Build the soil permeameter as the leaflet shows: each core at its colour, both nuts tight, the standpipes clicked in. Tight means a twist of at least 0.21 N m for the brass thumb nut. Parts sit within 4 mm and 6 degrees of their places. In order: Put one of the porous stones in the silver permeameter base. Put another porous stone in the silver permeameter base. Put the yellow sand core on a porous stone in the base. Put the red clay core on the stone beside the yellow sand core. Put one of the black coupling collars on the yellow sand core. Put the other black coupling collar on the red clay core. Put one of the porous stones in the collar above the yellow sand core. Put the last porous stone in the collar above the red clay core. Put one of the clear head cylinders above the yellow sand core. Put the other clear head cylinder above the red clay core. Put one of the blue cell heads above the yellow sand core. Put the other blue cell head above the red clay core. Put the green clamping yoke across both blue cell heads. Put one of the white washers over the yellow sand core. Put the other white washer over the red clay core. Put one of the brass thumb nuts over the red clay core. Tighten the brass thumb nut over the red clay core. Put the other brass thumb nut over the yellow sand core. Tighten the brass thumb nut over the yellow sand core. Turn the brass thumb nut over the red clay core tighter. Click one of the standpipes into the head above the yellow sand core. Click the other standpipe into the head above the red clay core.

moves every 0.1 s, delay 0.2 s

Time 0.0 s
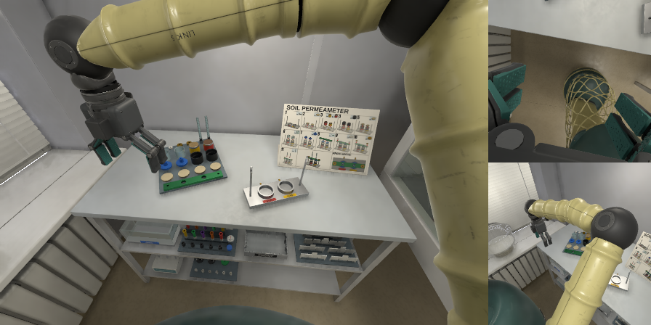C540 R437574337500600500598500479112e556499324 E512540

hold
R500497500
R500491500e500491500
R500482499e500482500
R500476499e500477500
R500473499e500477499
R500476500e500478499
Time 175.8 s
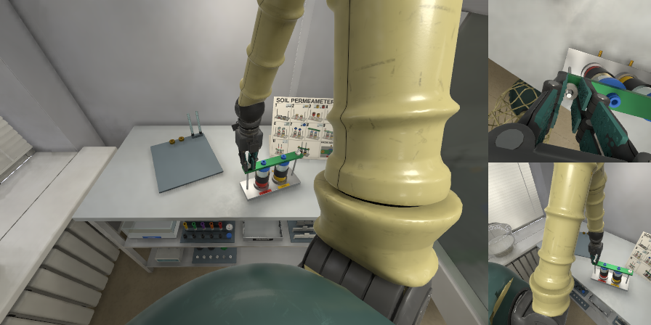C545 R505632377500600500593500536017e529465332 E461545

R500501500
R500500500500500500515
R500500499500500500513
hold
hold
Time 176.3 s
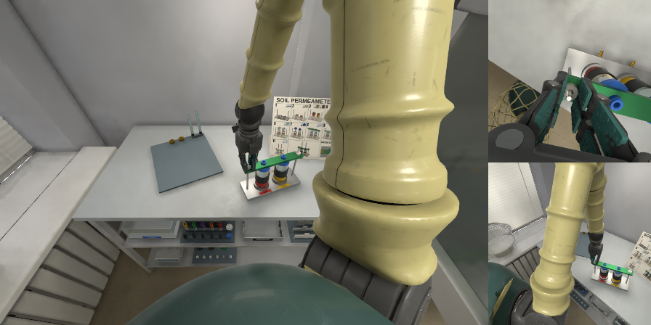C545 R505633377500600500593500536022e529466334 E461545

hold
hold
R499493500
R498485501
R494477504
R487474508500502500500
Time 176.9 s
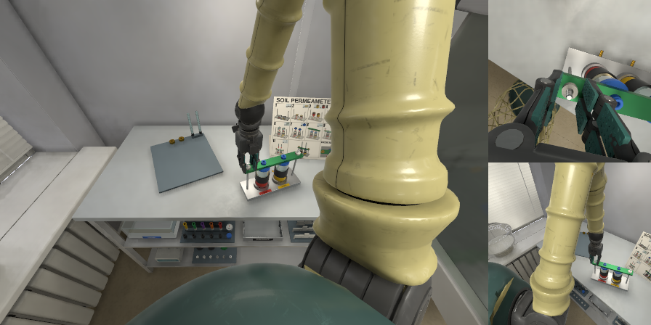C545 R505632377500600500593500536031e529465333 E461545

R474480516500506500500
R462489524500508500516
R455498528499510500500
R454504528500512500500
R455508527500513500500
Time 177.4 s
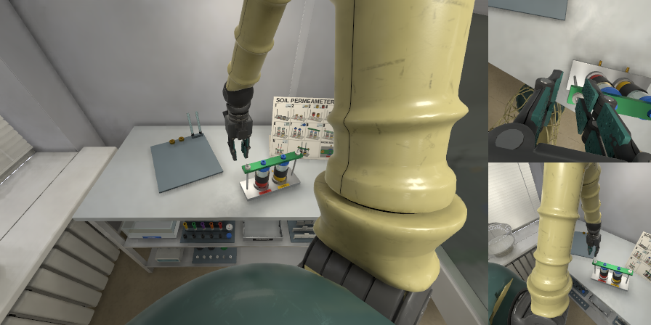C545 R494622384500600500596500529031e525463327 E461545

R455510526500513500500
R455512526500513501500
R456513526501512501500
R457514528501512501500
R457515527501513501500
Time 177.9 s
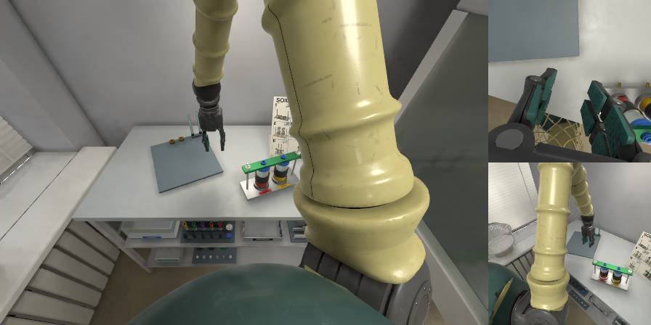C545 R470626399501600499600499506047e503472335 E461545

R457515528501513500500
R458516528500512500500
R459516529500512501500
R460517530501513501500
R460517531501513501500
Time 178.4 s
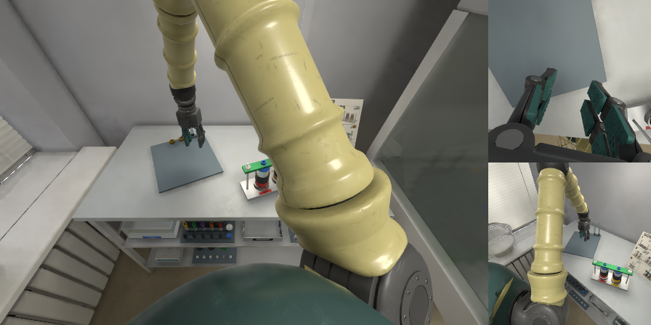C545 R446634414501600499598499482047e483488342 E461545

R461518531501513501500
R462518533501513500500
R464518534501512500500
R465519535501512501500
R467520537501513501500
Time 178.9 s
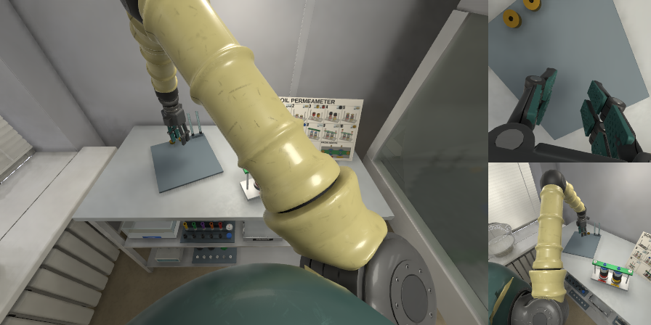C545 R424643431501600499591499459047e466508349 E461545

R469520538501512500500
R473521536501510500500
R479520532501507501500
R486517526
R493513518502502501500
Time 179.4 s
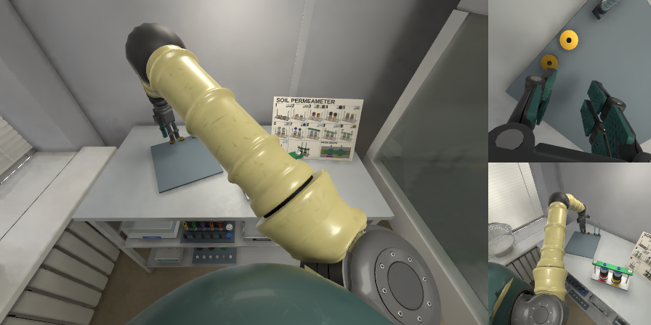C545 R406654450501600499580498440047e457537359 E461545

R497509509
R499504503
hold
hold
hold
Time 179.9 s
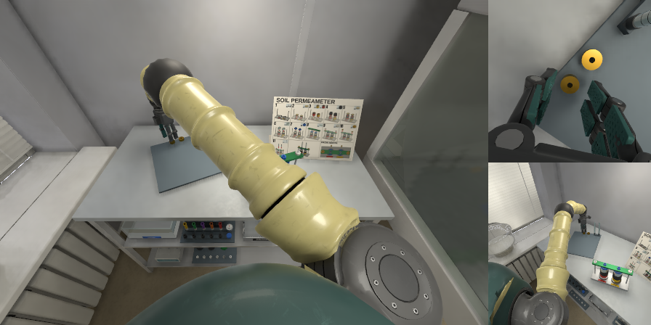C545 R401661458500600500578500437047e457552364 E461545

R501505500
R501511500
R501517500
R501519500
R500515500
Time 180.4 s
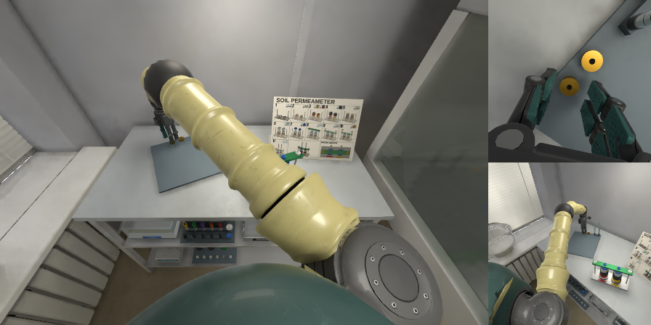C545 R402663458500600500578500437047e457553365 E461545

R500507500
hold
R500501499
hold
R500500500500500500460
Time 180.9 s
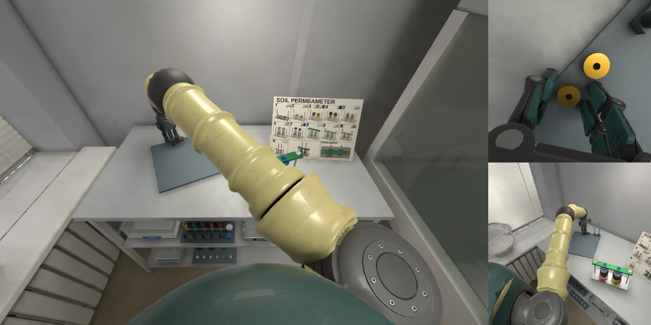C545 R402669458500600500578500437047e457557365 E461545

R500499500500500500460
R500499500500500500460
R500500499500500500470
hold
hold
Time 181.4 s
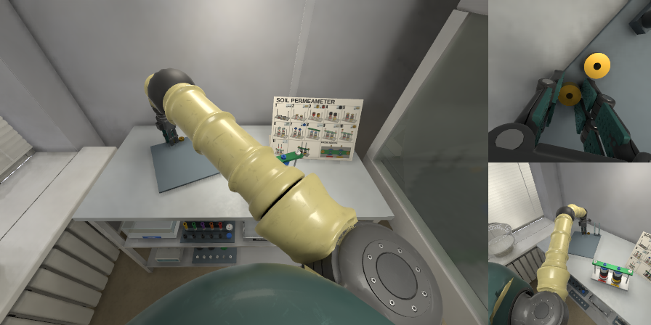C545 R402669458500600500578500437027e457558366 E461545

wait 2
R501494500
R502488498
R509481492500499500500
R519477484500497500500
R529473477500494500500
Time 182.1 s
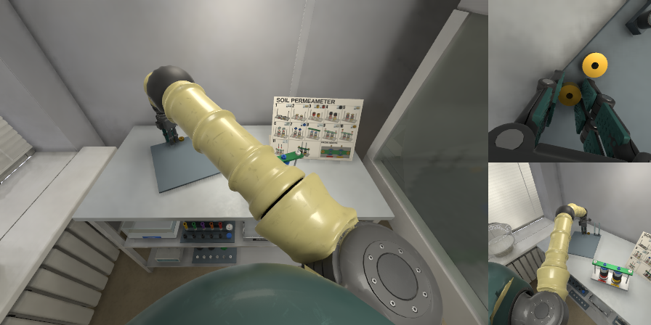C545 R402667458500600500578500437027e457555365 E461545

R535473472499491499500
R539473469499488499500
R540475468499487499500
R541475468499486499500
R540476468499486499500
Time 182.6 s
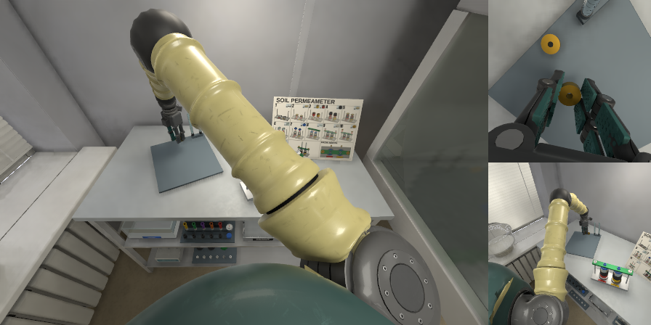C545 R418654445499600501586501448027e462526358 E461545

R540477468499487499500
R541478467499487500500
R541478467499486500500
R541478468499486499500
R542479468499486499500
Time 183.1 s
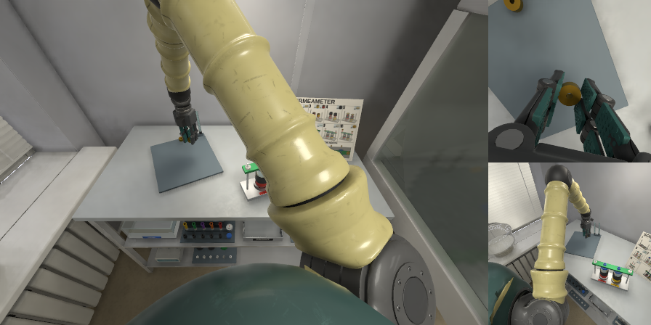C545 R440642428499600501596501471027e477499350 E461545

R541480467499487499500
R542481467500487499500
R542481468500486499500
R542482467499486500500
R542483467499487500500
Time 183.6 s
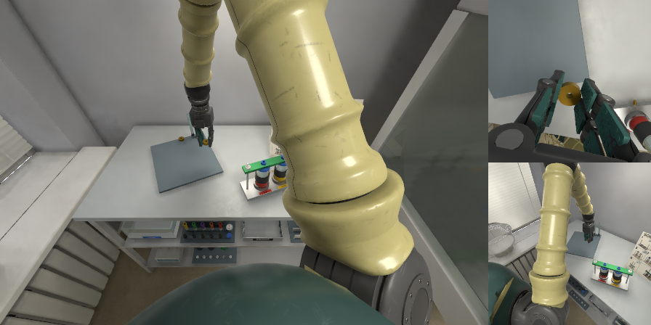C545 R463631410500600501600500497027e496480341 E461545

R542485468499487499500
R542486467499487499500
R542488467500487499500e541481481
R542491467500488499500e539484481
R538497472499491499500e530489485
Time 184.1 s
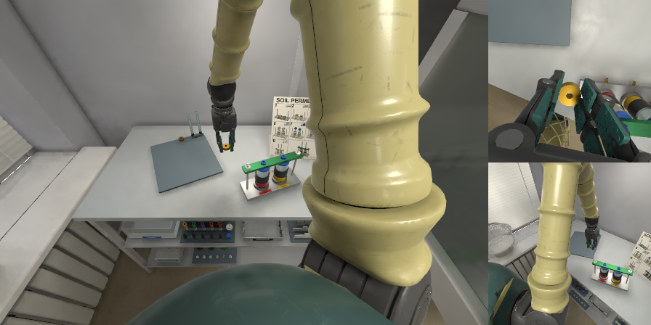C545 R486622392499600500598501522027e518466331 E461545

R530503477499494499500
R518507486500497499500
R510509493
R504507497
R501505499
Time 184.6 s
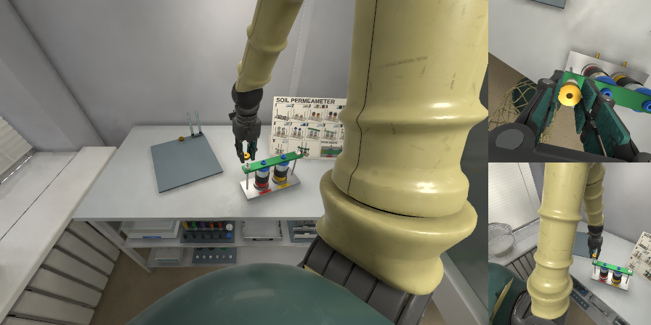C545 R503621378500600500593500536027e532460324 E461545

hold
hold
hold
R500501500
R500503500
R500504500
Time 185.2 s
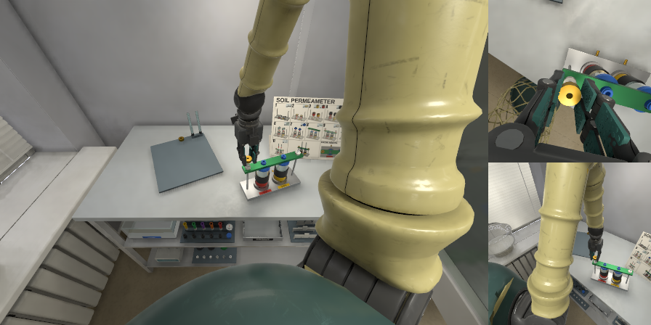C545 R505624378500600500593500536027e532461326 E461545

R500504499
R500504499
R500505500
R500505500
R500505500
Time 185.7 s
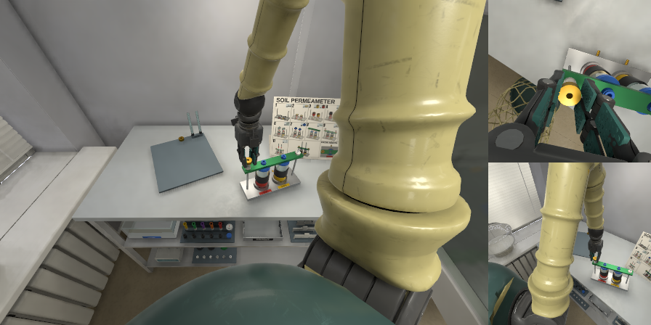C545 R505626377500600500593500536027e531462327 E461545

R500505499
R500505499
R500503500
R500501500
R500499500
